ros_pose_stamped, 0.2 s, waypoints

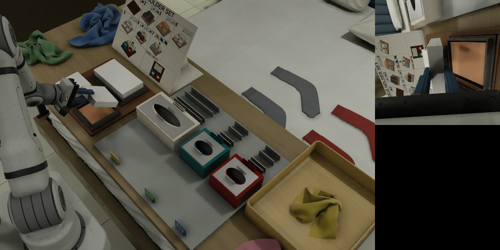R 414 408 132, 82 -3 -57, -57 4 -82, 25. Camera 32 -579 1145, 43 49 -76, 76 -66 0
pose: {position: {x: 0.4137, y: 0.4078, z: 0.1318}, orientation: {x: -0.610, y: 0.642, z: -0.331, w: 0.325}}
gripper: {position: 0.0249}

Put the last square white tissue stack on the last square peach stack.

pose: {position: {x: 0.4071, y: 0.4187, z: 0.1178}, orientation: {x: -0.630, y: 0.624, z: -0.324, w: 0.329}}
gripper: {position: 0.0179}
